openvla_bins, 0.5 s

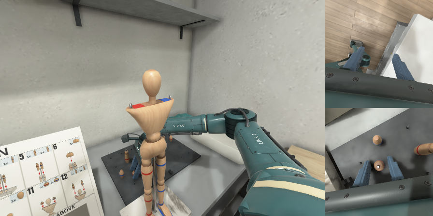R -116 265 552, -38 92 14, -42 -30 85, 39. L -490 444 -163, -1 94 35, -72 -25 65, 66. Base. Head -40 20. Camera 463, 0 -94 -34

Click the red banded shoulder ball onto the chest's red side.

128 129 128 128 128 128 0 128 128 128 128 128 128 152 128 128 128 128 128
